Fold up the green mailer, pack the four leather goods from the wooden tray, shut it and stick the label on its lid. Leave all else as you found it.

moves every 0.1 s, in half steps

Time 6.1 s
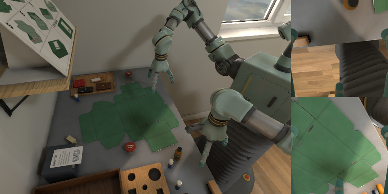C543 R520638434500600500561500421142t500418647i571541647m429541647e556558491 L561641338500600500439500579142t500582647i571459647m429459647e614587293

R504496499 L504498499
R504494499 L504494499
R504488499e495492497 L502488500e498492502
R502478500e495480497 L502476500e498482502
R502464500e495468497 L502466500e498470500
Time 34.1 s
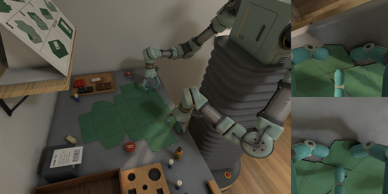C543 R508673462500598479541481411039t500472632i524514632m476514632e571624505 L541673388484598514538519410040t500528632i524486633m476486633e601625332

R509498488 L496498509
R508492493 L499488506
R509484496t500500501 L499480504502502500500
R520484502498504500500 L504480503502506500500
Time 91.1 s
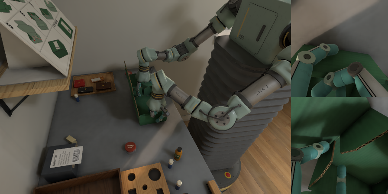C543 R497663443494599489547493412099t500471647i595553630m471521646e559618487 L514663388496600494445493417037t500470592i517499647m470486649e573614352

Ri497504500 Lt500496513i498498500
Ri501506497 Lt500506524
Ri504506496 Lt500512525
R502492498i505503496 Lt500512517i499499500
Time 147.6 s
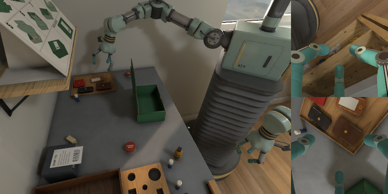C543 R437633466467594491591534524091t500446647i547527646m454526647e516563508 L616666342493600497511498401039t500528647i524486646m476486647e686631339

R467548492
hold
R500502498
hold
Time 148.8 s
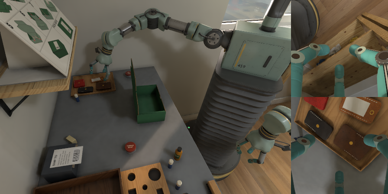C543 R431647465464593491590537524091t500446647i547527646m454526647e511575505 L616666342493600497511498401039t500528647i524486646m476486647e686631339

R488576501
R490570501500502500500
R492558501
R496546500500502502500
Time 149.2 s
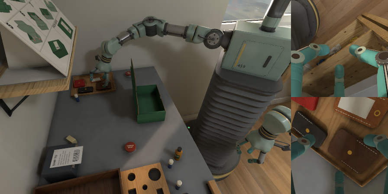C543 R428661465464593491590537523091t500446647i547527646m454526647e509584502 L616666342493600497511498401039t500528647i524486646m476486647e686631339

R498536500
R502528502
R502518504
R502510504
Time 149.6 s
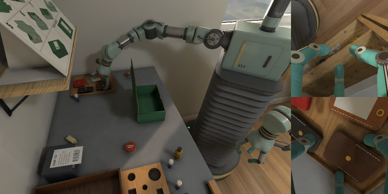C543 R427666465464593491590537522091t500446647i547527646m454526647e509589501 L616666342493600497511498401039t500528647i524486646m476486647e686631339

R502502504
hold
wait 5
R504494502
hold
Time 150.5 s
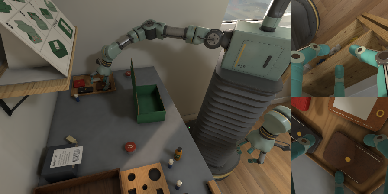C543 R427667465464593491590537522091t500446647i547527646m453526647e509589501 L616666342493600497511498401039t500528647i524486646m476486647e686631339

hold
hold
R506498502t500503500i497498500m503499500
R508498503t500511500i490494500m510495500
R510500503t500512500i489494500m511494500
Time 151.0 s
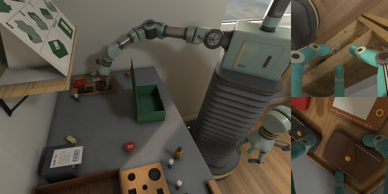C543 R428667465464593491590537522084t500450647i543525647m456525647e509588501 L616666342493600497511498401039t500528647i524486646m476486647e686631339

R510498503t500512500i490494500m510494500
Rt500499500i497499500m503499500
Rt500500499i493498499m507498499
Rt500504498i487495497m513495497
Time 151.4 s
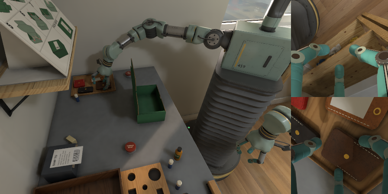C543 R429668465464593491590537522073t500457647i541521647m459521647e509587501 L616666342493600497511498401039t500528647i524486646m476486647e686631339

Rt500507498i486494497m514494497
R504488502
R504478502
R504460502i487497498
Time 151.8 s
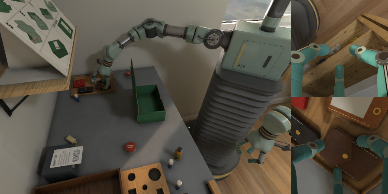C543 R429667465464593491590537522065t500464645i539518646m461518646e509586501 L616666342493600497511498401039t500528647i524486646m476486647e686631339

R502450502
R502456502
hold
hold
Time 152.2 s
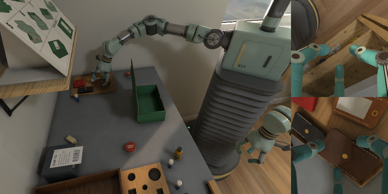C543 R429660465464593491590537522065t500464645i539518646m461518646e509583502 L616666342493600497511498401039t500528647i524486646m476486647e686631339

hold
hold
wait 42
R512450503
R520406505
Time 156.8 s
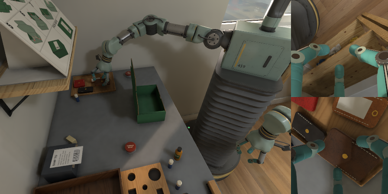C543 R429660465464593491590537522065t500464645i539518646m461518646e510582503 L616666342493600497511498401039t500528647i524486646m476486647e686631339

R531372508500500500500
R545374509500500498500
R569394513500500494500
R596416520501502492500
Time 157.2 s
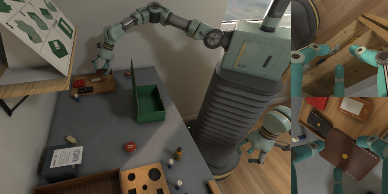C543 R435638467464593492590537522065t500464645i539518646m461518646e515565508 L616666342493600497511498401039t500528647i524486646m476486647e686630339

R614432527503502490500e560392532
R620438528503502488500e568398532
R624444528501502488500
R626452526501502486500
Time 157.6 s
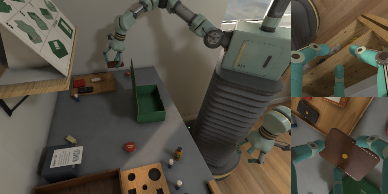C543 R455628471470595493593531522065t500464645i539518646m461518646e527546514 L616666342493600497511498401039t500528647i524486646m476486647e686631339

R628466528503502484500
R630476529503502482500
R632484529503502482500
R632488525503504484500
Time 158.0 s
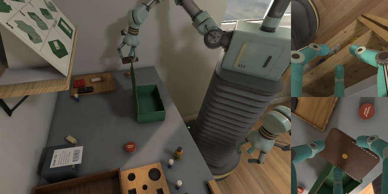C543 R477623476478597495595522521065t500464645i539518646m461518646e540536520 L616666342493600497511498401039t500528647i524486646m476486647e686631338

R621496512503504486500e555454506
R606506489503502490500e532474502
R577526451502502498500e493496488
R552544414498502504500
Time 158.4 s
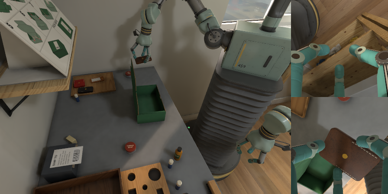C543 R495623477484599497597516520065t500464645i539518646m461518646e547530521 L616666342493600497511498401039t500528647i524486646m476486647e686631339

R535556391497502510500
R530558384497500512500
R530558382497500512500
R530556382497502512500
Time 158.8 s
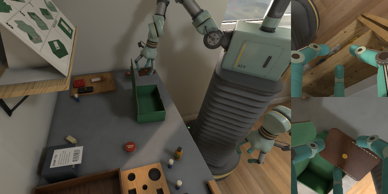C543 R500633458478598497596522519065t500464645i539518646m461518646e534532509 L616666342493600497511498401039t500528647i524486646m476486647e686631338

R526552380495502514500
R522544376495504516500
R516534373495504516500
R512534375495504518500
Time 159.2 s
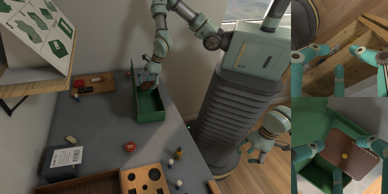C543 R504643435469595496593532517065t500464645i539518646m461518646e519540490 L616666342493600497511498401039t500528647i524486646m476486647e686630338

R510560403495502516500
R508590439495500516500
R506600470495500512500
R505590486495500510500
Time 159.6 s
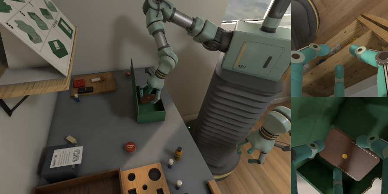C543 R505656421460591494590541516065t500464645i539518646m461518646e509551469 L616666342493600497511498401039t500528647i524486646m476486647e686630338

R504566494
R504544500498500504500
R502524500
R502512502
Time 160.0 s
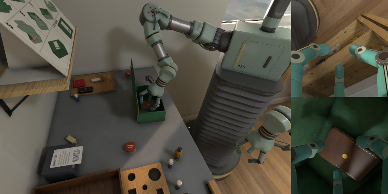C543 R505666420457590493589544515065t500464645i539518646m461518646e506560463 L616666342493600497511498401039t500528647i524486646m476486647e686630338

R502504500
hold
hold
hold
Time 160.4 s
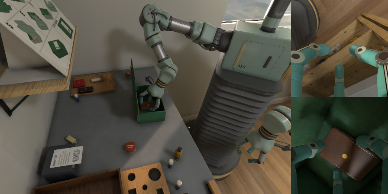C543 R505667420457590493589544515065t500464645i539518646m461518646e506561463 L616666342493600497511498401039t500528647i524486646m476486647e686630338

hold
hold
hold
hold
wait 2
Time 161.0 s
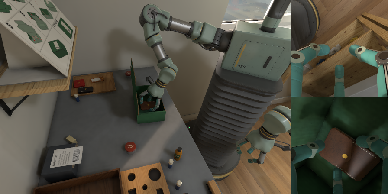C543 R505667420457590493589544515065t500464645i539518646m461518646e506560463 L616666342493600497511498401039t500528647i524486646m476486647e686630338

hold
hold
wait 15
Rt500499500i490498498m510498498
R502494502t500492501i497502500m503502500
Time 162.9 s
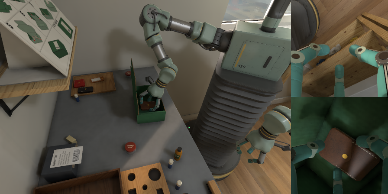C543 R505667420457590493589544515065t500463645i539518646m461518646e506560463 L616666342493600497511498401039t500528647i524486646m476486647e686630338

Rt500485502i505507501m495507501
R504492502t500485502i508508501m492508501
R504492502i508508500m493508500
R504488502t500496500i504504500m496504500
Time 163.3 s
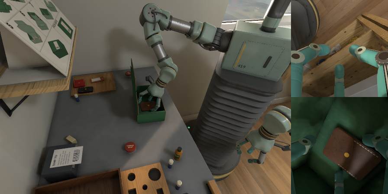C543 R505666420457590493589544515088t500448647i545525647m455525647e506560463 L616666342493600497511498401039t500528647i524486646m476486647e686630338

R504480502
R506464504
R507430510500500494500e519448541
R505398520503500490500e532420566
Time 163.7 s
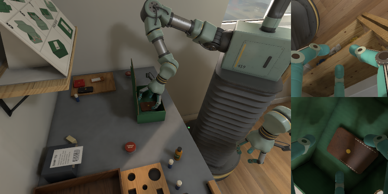C543 R506659421459591493589542515091t500447647i546527647m453527647e508556466 L616666342493600498511498401039t500528647i524486646m476486647e686630338

R505390542509500489500
R502404568516498493500
R502430594524496496500
R499452612530494500500
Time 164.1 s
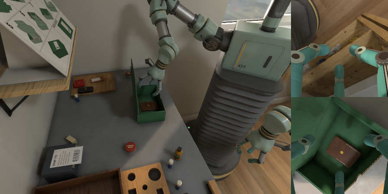C543 R506644433463593501591536521091t500447647i546527647m453527647e516541480 L616666342493600497511498401039t500528647i524486646m476486647e686630338

R492472625534494502500
R485486631534496502500
R479494634532496502500
R475498634530496502500
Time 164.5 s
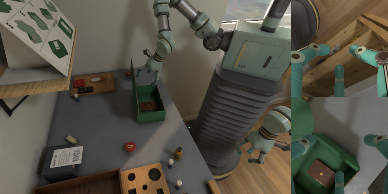C543 R504642453462591516590533529091t500447647i546527647m453527647e523534488 L616666342493600498511498401039t500528647i524486646m476486647e686630338

R475498632530496502500e523488541
R470498628528496502500
R451500605516494507500
R425500577501490510500
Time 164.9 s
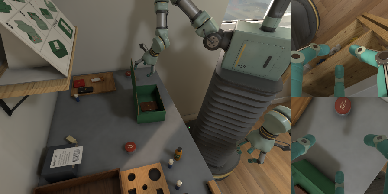C543 R496642476459587528588530537091t500447647i546527647m453527647e527532497 L616666342493600498511498401039t500528647i524486646m476486647e686630338

R399502549483488515500
R382504530473486518500
R373504520467486520500
R371506517467486520500e502556566
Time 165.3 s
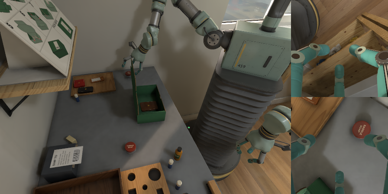C543 R475643481449585511582544538091t500447647i546527647m453527647e530537509 L616666342493600497511498401039t500528647i524486646m476486647e686631338

R369504517467486520500e496562554
R371506517467486518500e487566541
R369506515469488518500
R371508515471492518500
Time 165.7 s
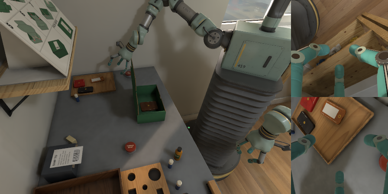C543 R452645483441580491574559534091t500447647i546527647m453527647e529547517 L616666342493600497511498401039t500528647i524486646m476486647e686631338

R371508515473494518500
R373508514475494516500
R387506514479494513500
R408504510483496511500
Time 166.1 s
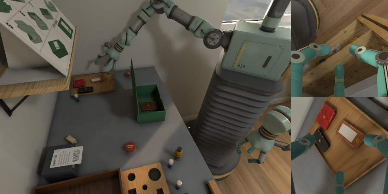C543 R430647485435573478567569528091t500447647i546527647m453527647e521556512 L616666342493600497511498401039t500528647i524486646m476486647e686631338

R444502506489498509500
hold
hold
hold
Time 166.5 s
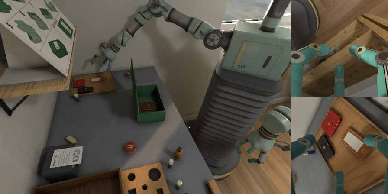C543 R424648485433570474565572525091t500447647i546527647m453527647e517560509 L616666342493600497511498401039t500528647i524486646m476486647e686631338

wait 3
R502498500
hold
hold
R504496500
hold
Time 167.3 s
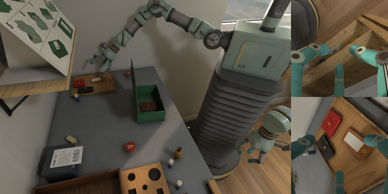C543 R424648485433570475565572525091t500447647i546527647m453527647e517560509 L616666342493600497511498401039t500528647i524486646m476486647e686631338

hold
R494514498500498500500t500508500i493496500m507496500
R486532495t500502500i498499500m502499500
R478548493t500506499i493496499m507496499
